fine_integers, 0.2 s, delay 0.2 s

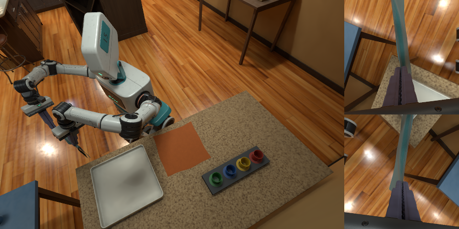R 492 -140 222, 21 24 -95, 96 13 25, 2. L 464 62 223, 28 -18 -94, -96 -14 -26, 2. Base. Camera 385 762 995, -39 -43 -81, -65 75 -8
49199,-14021,22230,20004,23591,5076,204,46359,6180,22276,-22744,20236,-5081,209,0,0,0

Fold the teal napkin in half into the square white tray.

49175,-13940,22191,19882,23662,5195,404,46299,6258,22277,-22745,20230,-5065,501,-6,4,2444
